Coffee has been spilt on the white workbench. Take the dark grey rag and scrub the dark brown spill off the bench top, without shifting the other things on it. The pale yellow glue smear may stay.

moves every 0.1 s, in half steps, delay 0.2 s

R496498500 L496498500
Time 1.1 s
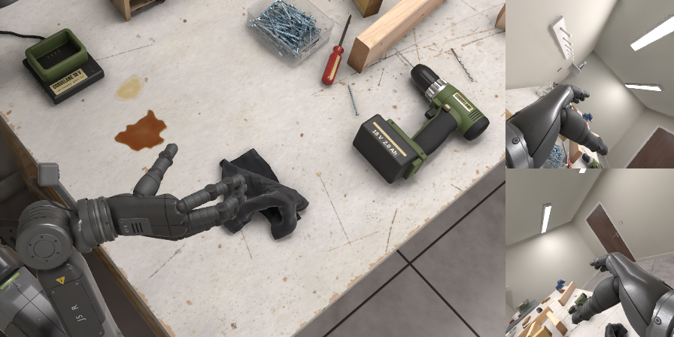C562 R501706357562514577577470443096t515488623i521606624m504606625r487607622l472604602e471771293 L470699453596489474479533408096t515512623i521394624m504394625r487393622l472396602e382765489

hold
Ri501500500r500489501l500498501
Ri502500500m501500500r500458494l502476507
Ri502500500m502500500r502437467l506446496
Rm502500500r503450448l507439468
Rr502477457l505462455
Rl501489465
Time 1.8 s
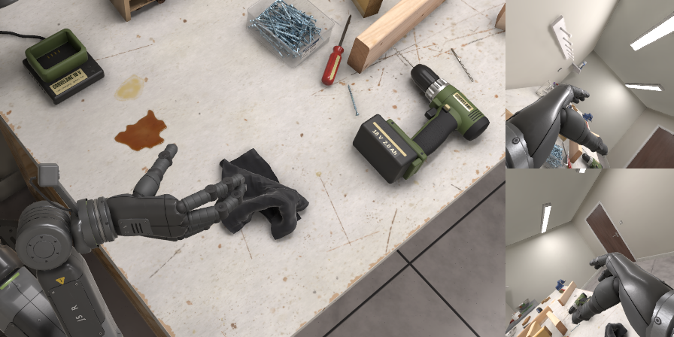C562 R501706357562514577577470443096t515488623i523605624m505606625r488550602l476562605e471771293 L470699453596489474479533408096t515512623i521394624m504394625r487393622l472396602e382765489

Rl500500486
R498496502i500498501r500501495l500501494
R505498513502498498500t500506501i500491501m500494500
R519504530506496497500t500511501i500486501m500488500
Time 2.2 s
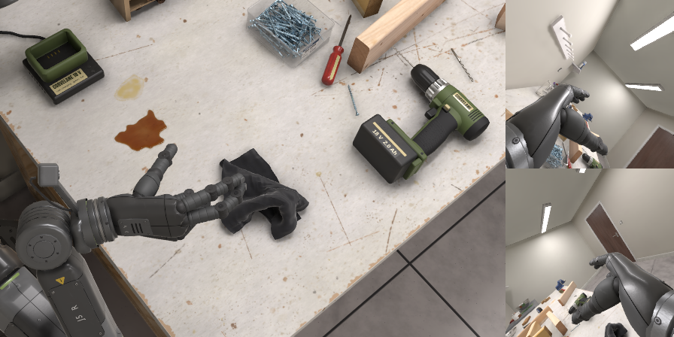C562 R501706357562514577577470443096t515488623i523605624m506606625r490539570l478538563e471771293 L470699453596489474479533408096t515512623i521394624m504394625r487393622l472396602e382765489

R537510552510494497500t500511501i501488500m500488500
R553516570514490498500t500512500i501491500m500488500
R560522579512488497500t500506500i500496500m500495500
R564528581510486497500t500505500i500497500m500495500
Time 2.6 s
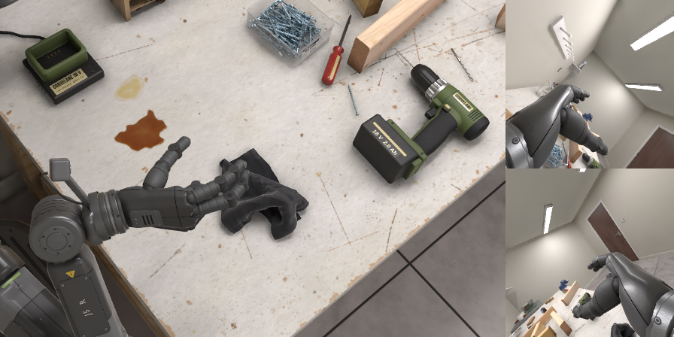C562 R506707364560509579578472444079t515499624i524591625m506594625r490540566l478539560e470772294 L470699453596489474479533408096t515512623i521394624m504394625r487393622l472396602e382765489

R562534575504484496500t500503500m500499500l501500499e500498500
R563540571502482498500t500509500i500496500m500496500r500500498l501500498
R560552563498480500500t500502500i500499500m500499500r500500499l501500500
R558564555494480501500t500508500i500496500m500495500r500500499l500500499e496516502
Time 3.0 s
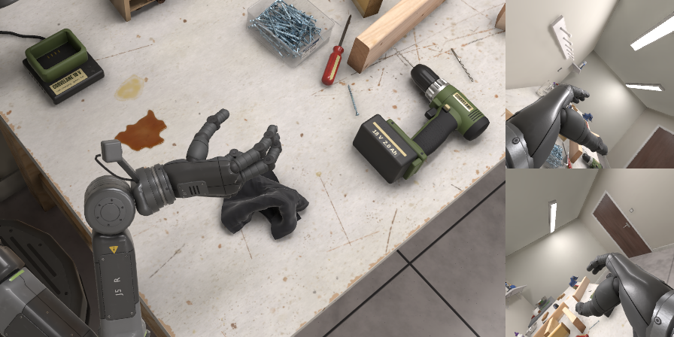C562 R519713380552504586583473451067t515506624i524587625m506589625r490540566l479539560e471771294 L470699453596489474479533408096t515512623i521394624m504394625r487393622l472396602e382765489

R552576540488480503500t500497500i500501500m500499500r500500501l500500501
R544588523483478504500t500497500
R530592501481476506500
R522596484477476508500i500501500
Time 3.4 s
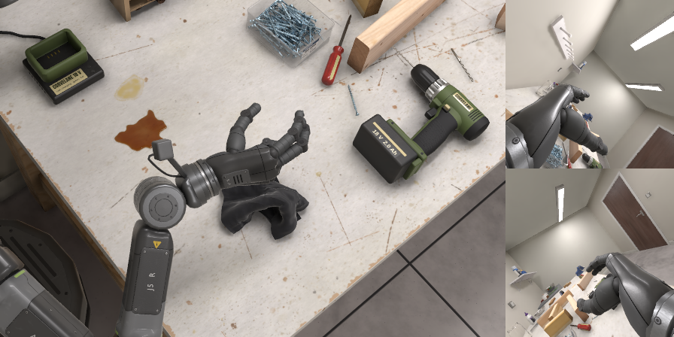C562 R529725390541508591589473463058t515511624i524584626m506585625r490540565l479539559e470773294 L470699453596489474479533408096t515512623i521394624m504394625r487393622l472396602e382765489

R511590471475476509500
R504580464475478511500
R498572462473478511500
R494566461470478513500
